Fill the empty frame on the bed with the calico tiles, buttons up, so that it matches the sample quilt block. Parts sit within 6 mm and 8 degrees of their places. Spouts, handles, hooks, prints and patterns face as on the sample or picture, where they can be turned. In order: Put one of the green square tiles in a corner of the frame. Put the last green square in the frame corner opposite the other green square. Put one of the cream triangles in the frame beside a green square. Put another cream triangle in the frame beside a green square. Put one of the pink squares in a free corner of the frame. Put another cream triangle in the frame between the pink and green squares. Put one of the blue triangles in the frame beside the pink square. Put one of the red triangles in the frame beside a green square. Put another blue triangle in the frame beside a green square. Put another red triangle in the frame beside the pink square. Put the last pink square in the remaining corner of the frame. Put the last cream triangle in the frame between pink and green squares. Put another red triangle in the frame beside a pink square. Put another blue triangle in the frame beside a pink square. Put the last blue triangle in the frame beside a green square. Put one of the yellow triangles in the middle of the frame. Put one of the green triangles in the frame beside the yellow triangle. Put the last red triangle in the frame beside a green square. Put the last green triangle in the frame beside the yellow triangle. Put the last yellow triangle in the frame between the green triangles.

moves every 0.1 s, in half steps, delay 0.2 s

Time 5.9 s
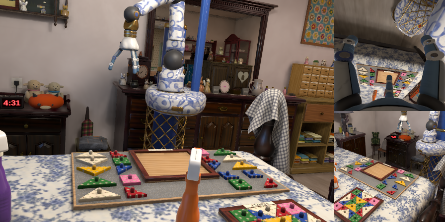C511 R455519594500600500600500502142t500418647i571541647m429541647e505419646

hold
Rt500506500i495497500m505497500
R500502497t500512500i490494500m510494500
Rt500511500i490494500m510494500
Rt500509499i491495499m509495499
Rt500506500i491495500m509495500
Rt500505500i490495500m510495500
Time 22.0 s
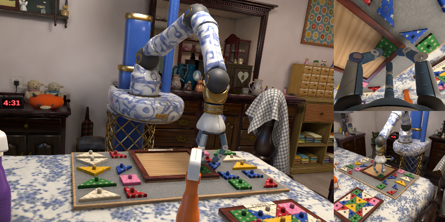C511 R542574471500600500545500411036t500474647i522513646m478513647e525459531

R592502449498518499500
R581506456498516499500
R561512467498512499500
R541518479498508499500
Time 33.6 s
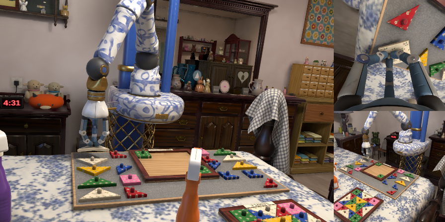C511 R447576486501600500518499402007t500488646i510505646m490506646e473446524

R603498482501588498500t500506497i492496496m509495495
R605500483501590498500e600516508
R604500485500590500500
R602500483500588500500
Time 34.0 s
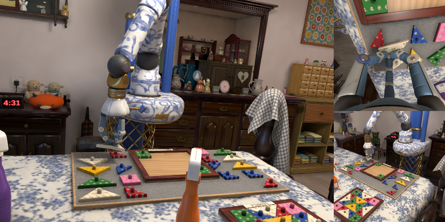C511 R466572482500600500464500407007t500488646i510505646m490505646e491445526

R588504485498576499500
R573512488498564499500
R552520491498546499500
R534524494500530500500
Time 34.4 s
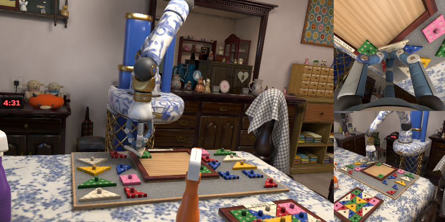C511 R486573479500600500417500445007t500488646i510505646m490506646e510450529

R515518497500514500500
R504510501
R499504502
hold
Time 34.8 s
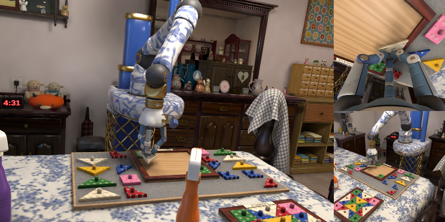C511 R494577478500600500406500467007t500488646i510505646m490506646e517455529

R500500500
Rm508494495
hold
hold
hold
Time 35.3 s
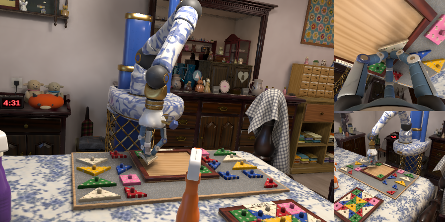C511 R494578478500600500406500467007t500488646i510505646m490506646e517455528

R498504499500502500500
R498508499500508500500
R500510500500508500500
R500510500
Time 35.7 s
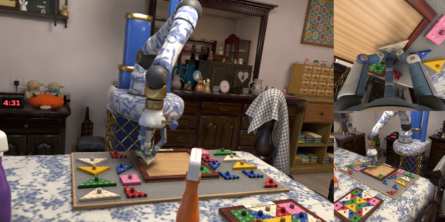C511 R494578478500600500406500467007t500488646i510505646m490505646e516455528

R500512500500502500500
R500512500
R499510502
R497508500
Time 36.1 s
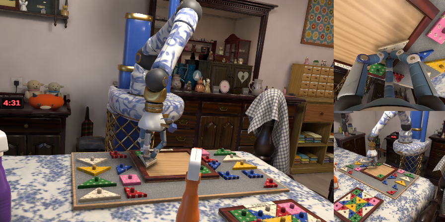C511 R494580478500600500404500471007t500488646i510505646m490505646e517457527

R494506501
R496502499
R496500499
hold
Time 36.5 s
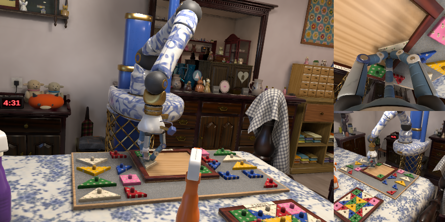C511 R494582478500600500404500471007t500488646i510505646m490505646e516458526

hold
Rt500505498i492496496
Rt500503499i496498498m504497498
Rt500499500i501500500m499500500
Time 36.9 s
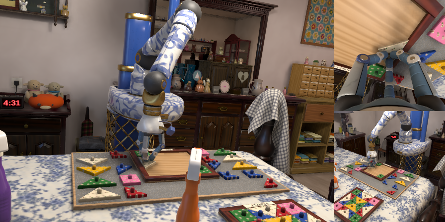C511 R493582478500600500404500471007t500488646i510505646m490505646e516458526

Ri501501500m499501500
Rt500499500i501501500m499501500
Rt500498500i502501500m498501500
Rt500497500i503502500m497501500
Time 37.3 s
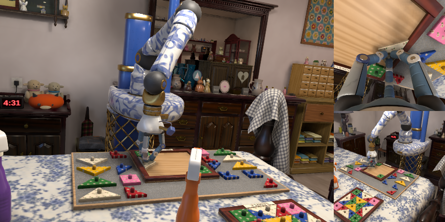C511 R493582478500600500404500471010t500486646i511505646m489506646e516458526

Rt500491500i508505500m491505500
Rt500490500i510506500m490506500
hold
Ri505504501
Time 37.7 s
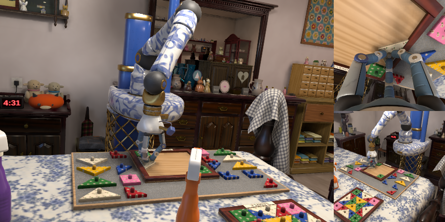C511 R493582478500600500404500471018t500482646i514507646m485508646e516458526

Rt500498500
hold
R500492500
R500480500
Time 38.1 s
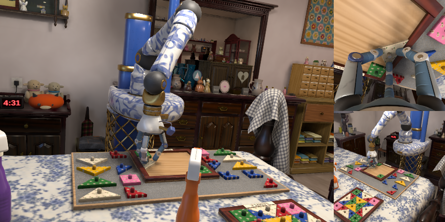C511 R493582478500600500404500471035t500474646i522513647m478512646e516458526

R496468502
R490464500500498500500
R471468497500490500500
R448480493500482500500
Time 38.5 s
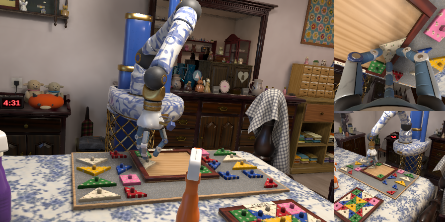C511 R493578478500600500404500471036t500474646i522513647m477513646e516455528

R419490488500474500500e452496476
R398498485500466500500e439504467
R383500484502462501500
R381500484502462501500
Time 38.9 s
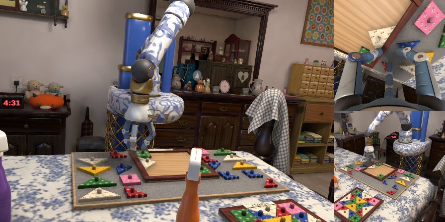C511 R480574476500600500410500457036t500474646i522513647m477513646e509452526

R391502487500464500500
R408506489500470500500
R431512489499478502500
R454518493499484502500
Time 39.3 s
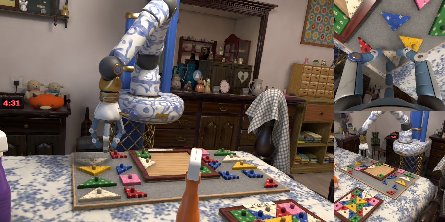C511 R456574473501600500425501434036t500474646i522513647m477513646e493454519

R474516497
R491510498500496500500
R500506500
hold
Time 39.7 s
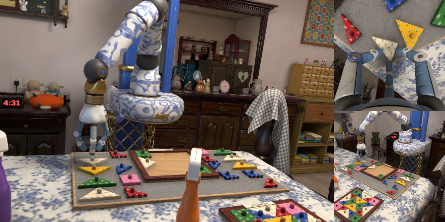C511 R448578471501600500431500427036t500474646i522513647m477513646e485457516

R500502500
hold
hold
hold
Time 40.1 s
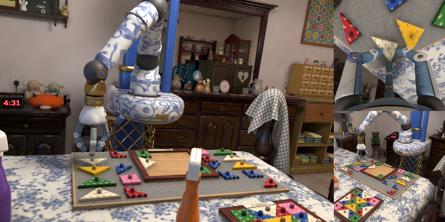C511 R448578471501600500432500427036t500474646i522513647m477513646e485458515

hold
R504518501t500502500i497498500m503499500
R507536501t500508500i492495500m508496500
R506530502t500511500i489494500m510494500
R502514501t500511500i490494500m510494500
Rt500504501i495497500m505497500
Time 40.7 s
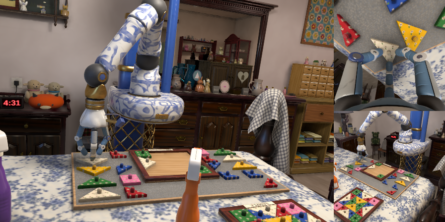C511 R449582472501600500432500427031t500476646i520511647m480512647e484460514

Rt500504501i496498500m504498500
Rt500502499i496497498m504498498
R500498500t500507497i491495496m508495496
R500488500t500507496i490494494m510495495
